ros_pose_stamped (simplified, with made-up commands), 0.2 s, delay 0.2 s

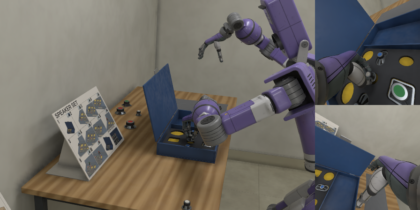R 538 -188 396, 0 0 -100, 100 0 0, 96, tips 15 -12 123, 21 106 124, 4 106 125, -13 107 122. L 508 53 58, 0 0 -100, -92 40 0, 16, tips 15 -32 123, 24 -64 125, 7 -63 125, -10 -44 56. Base. Camera -154 1577 771, 46 -83 -32, -86 -50 4
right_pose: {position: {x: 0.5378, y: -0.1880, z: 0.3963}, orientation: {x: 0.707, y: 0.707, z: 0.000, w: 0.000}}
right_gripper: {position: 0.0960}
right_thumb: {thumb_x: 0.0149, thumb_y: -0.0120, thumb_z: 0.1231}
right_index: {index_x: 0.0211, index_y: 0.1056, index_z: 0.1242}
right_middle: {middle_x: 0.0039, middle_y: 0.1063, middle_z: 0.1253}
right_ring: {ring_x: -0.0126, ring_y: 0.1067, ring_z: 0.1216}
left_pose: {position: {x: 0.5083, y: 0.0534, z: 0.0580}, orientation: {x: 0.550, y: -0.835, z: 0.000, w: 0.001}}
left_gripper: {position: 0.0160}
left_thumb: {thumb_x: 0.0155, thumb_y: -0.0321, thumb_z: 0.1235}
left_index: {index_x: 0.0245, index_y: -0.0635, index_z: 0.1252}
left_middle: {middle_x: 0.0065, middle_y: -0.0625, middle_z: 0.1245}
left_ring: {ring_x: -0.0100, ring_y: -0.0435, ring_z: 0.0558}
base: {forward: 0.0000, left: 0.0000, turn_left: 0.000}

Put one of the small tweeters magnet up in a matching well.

right_pose: {position: {x: 0.5378, y: -0.1881, z: 0.3963}, orientation: {x: 0.707, y: 0.707, z: 0.000, w: 0.001}}
left_pose: {position: {x: 0.5071, y: 0.0534, z: 0.0485}, orientation: {x: 0.561, y: -0.828, z: 0.000, w: 0.001}}
left_gripper: {position: 0.0014}
left_thumb: {thumb_x: 0.0179, thumb_y: -0.0489, thumb_z: 0.1176}
left_index: {index_x: 0.0225, index_y: -0.0532, index_z: 0.1220}
left_middle: {middle_x: 0.0060, middle_y: -0.0552, middle_z: 0.1217}
left_ring: {ring_x: -0.0100, ring_y: -0.0436, ring_z: 0.0558}
